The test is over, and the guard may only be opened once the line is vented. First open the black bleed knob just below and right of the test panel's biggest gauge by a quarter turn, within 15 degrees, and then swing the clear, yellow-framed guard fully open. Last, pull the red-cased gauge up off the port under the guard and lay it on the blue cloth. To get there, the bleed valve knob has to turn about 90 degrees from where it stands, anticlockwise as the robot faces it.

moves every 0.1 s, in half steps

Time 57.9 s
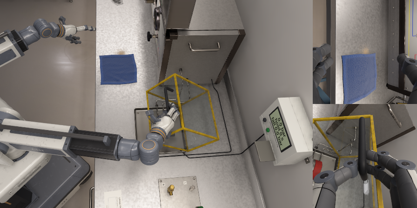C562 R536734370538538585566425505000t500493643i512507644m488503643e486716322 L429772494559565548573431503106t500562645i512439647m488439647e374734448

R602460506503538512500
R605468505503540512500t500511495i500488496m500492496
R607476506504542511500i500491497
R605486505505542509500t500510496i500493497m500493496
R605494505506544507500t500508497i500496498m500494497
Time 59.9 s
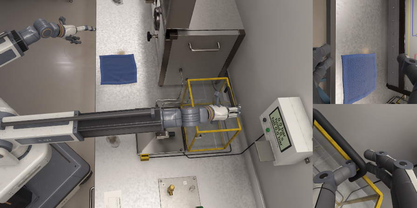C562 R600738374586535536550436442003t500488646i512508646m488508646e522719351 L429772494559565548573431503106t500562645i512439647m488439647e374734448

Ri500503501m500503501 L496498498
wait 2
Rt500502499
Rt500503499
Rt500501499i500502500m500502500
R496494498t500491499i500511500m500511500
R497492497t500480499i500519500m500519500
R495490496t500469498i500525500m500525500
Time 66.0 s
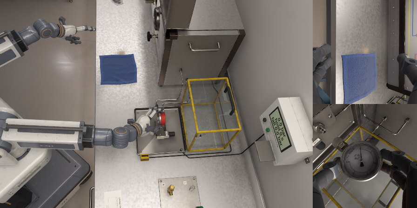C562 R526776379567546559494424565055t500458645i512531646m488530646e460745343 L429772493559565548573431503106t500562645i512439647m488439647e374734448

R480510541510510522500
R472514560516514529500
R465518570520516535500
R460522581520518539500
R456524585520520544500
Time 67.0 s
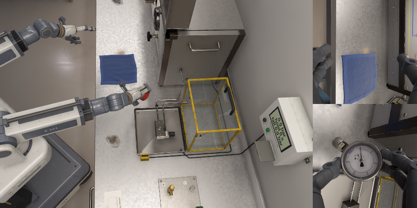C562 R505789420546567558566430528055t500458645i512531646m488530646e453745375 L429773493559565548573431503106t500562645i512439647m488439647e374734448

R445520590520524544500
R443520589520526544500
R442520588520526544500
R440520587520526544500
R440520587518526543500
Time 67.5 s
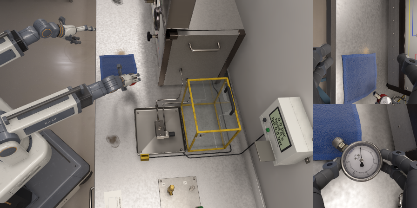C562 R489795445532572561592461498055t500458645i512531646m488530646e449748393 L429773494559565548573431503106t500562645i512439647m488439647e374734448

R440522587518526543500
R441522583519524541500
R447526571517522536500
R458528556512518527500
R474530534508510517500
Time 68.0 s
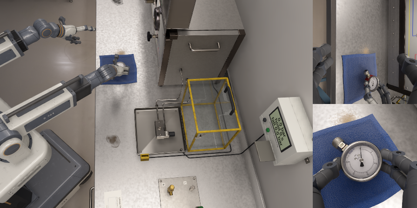C562 R476803464522572566597493475055t500458645i512531646m488530646e444754408 L429773494559565548573431503106t500562645i512439647m488439647e374734448

R487532514505504509500
R494524504
R498512499
R499502497500500500500
R499498497
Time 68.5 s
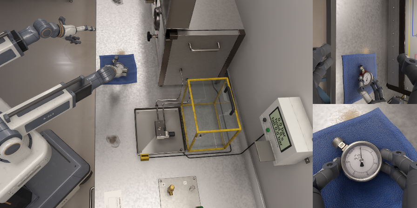C562 R473809468520572567596500472055t500458645i512531646m488530646e444759410 L429773494559565548573431503106t500562645i512439647m488439647e374734448

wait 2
Rt500526494i500482495m500482495
R499496497t500501500i500499500m500499500
R499494497t500498500i500501500m500501500
R498490495t500497500i500502500m500502500
R496476489t500497500i500503500m500503500
R493460482t500494500i500512500m500512500
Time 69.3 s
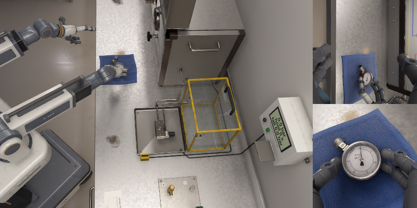C562 R473807467520572567596500472062t500454645i512534647m488533646e443758409 L429773494559565548573431503106t500562645i512439647m488439647e374734448

R491446472t500486500i500520500m500520500
R489434465t500479500i500525500m500526500
R487422459t500484500i500520500m500520500
R485416459t500494500
R486422461t500501500
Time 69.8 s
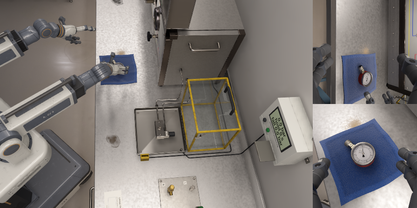C562 R471791459520572567596500472109t500434645i512561647m488560647e439743400 L429773494559565548573431503106t500562645i512439647m488439647e374734448

R489432465
R492446473
R493460482
R496478489
hold
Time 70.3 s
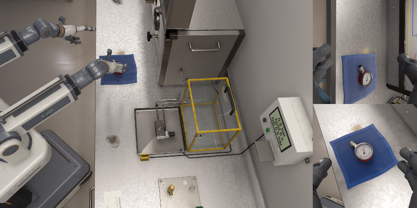C562 R468776451520572567596500472109t500436645i512563647m488562647e437733394 L429772493559565548573431503106t500562645i512439647m488439647e374734448

R500496500
hold
R498498499
hold
hold
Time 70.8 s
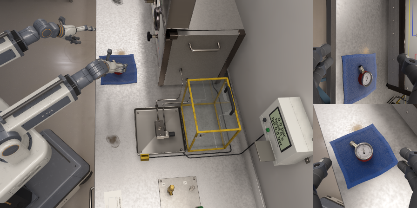C562 R468776451520572567596500472109t500436645i512563647m488562647e437733394 L429772494559565548573431503106t500562645i512439647m488439647e374734448

hold
hold
hold
hold
hold
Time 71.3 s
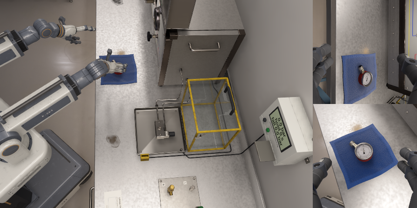C562 R468776451520572567596500472109t500436645i512563647m488562647e437733394 L429772494559565548573431503106t500562645i512439647m488439647e374734448

done
